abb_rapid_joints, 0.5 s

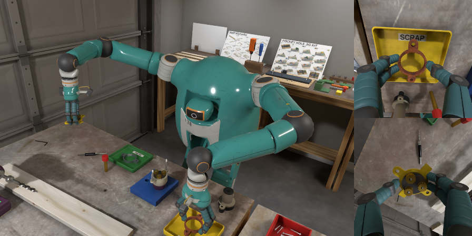R joints 93 89 -76 94 104 -89 -15, 463 -410 171, 0 1 -100, 75 66 1, 50, tips 0 -34 145, 12 33 147, -12 34 146. L joints 94 58 -87 84 -83 76 -46, 538 225 42, 0 0 -100, -2 -100 0, 50, tips 0 34 145, 12 -34 147, -12 -34 147. Torso joints 472. Base. Camera 1101 511 721, -75 -48 -45, -56 83 4
T_ROB_R: MoveAbsJ [93.2,89.3,-76.1,94.5,103.8,-89.3,-15.5], vmax, fine, tool0;
T_ROB_R: g_MoveTo 49.7;
T_ROB_R: Set_thumb [0.0,-33.8,145.1];
T_ROB_R: Set_index [11.5,32.5,146.5];
T_ROB_R: Set_middle [-11.5,33.6,146.4];
T_ROB_L: MoveAbsJ [93.6,57.7,-86.7,84.0,-83.3,76.0,-45.8], vmax, fine, tool0;
T_ROB_L: g_MoveTo 50.4;
T_ROB_L: Set_thumb [0.0,33.8,145.2];
T_ROB_L: Set_index [11.5,-33.7,146.6];
T_ROB_L: Set_middle [-11.5,-33.6,146.6];
Set_torso [471.9];
Set_base [0.0,0.0,0.0];

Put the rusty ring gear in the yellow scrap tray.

T_ROB_R: g_MoveTo 35.2;
T_ROB_R: Set_thumb [0.0,-26.1,143.5];
T_ROB_R: Set_index [11.5,25.9,145.5];
T_ROB_R: Set_middle [-11.5,26.7,145.4];
T_ROB_L: MoveAbsJ [92.3,56.9,-87.1,83.5,-84.2,74.6,-45.8], vmax, fine, tool0;
T_ROB_L: g_MoveTo 35.6;
T_ROB_L: Set_thumb [0.0,17.0,141.2];
T_ROB_L: Set_index [11.5,-20.2,144.3];
T_ROB_L: Set_middle [-11.5,-20.2,144.3];
Set_base [0.0,-0.1,0.0];
